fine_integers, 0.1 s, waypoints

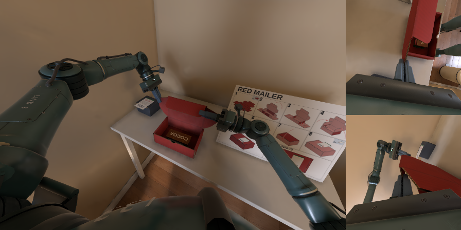R 517 6 190, 20 98 0, 51 -10 -85, 2. L 595 232 170, -9 -44 -89, -98 20 0, 2. Base. Camera 111 23 510, 73 21 -65, 27 -96 0
51685,599,18959,-15732,-2751,-5882,227,59519,23161,17048,17354,-21342,4124,217,0,0,0

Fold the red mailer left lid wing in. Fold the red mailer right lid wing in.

52750,418,17839,-15255,-6319,-9304,295,59455,23142,17105,17317,-21338,4073,298,-15,-53,-2
